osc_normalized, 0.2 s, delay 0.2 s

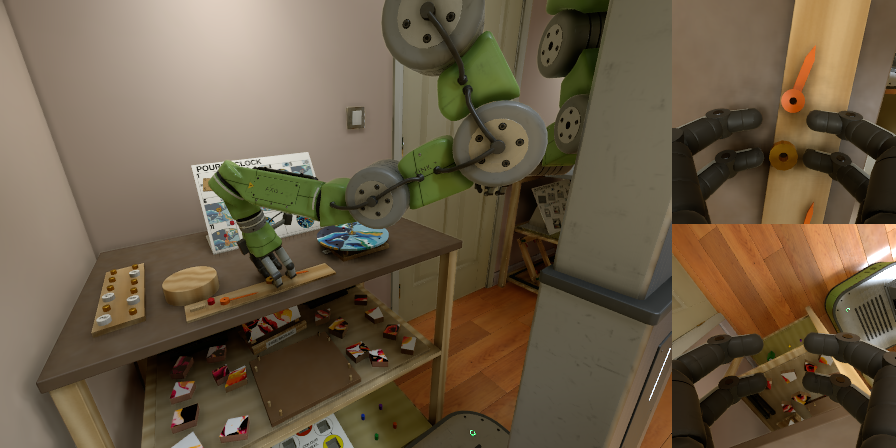R 369 -415 925, 0 0 -100, -86 51 0, 30, tips 18 -23 131, 18 23 131, -18 23 131, -18 -23 131. L 399 343 850, 3 -27 -96, -99 -11 0, 33, tips 18 24 130, 18 -25 131, -18 -24 131, -18 24 130. Base. Camera -230 537 1211, 81 -47 -34, -51 -86 -5

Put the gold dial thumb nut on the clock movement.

[0.000, 0.000, 0.000, 0.000, 0.000, 0.000, 0.53, 0.000, 0.000, 0.000, 0.000, 0.000, 0.000, 0.000, 0.000, 0.000, 0.000, 0.000, 0.000, 0.000, 0.000, 0.000, 0.000, 0.000, 0.000, 0.65, 0.000, -0.008, 0.000, 0.000, 0.013, 0.000, 0.000, 0.013, 0.000, 0.000, -0.012, 0.000, 0.000, 0.000, 0.000]
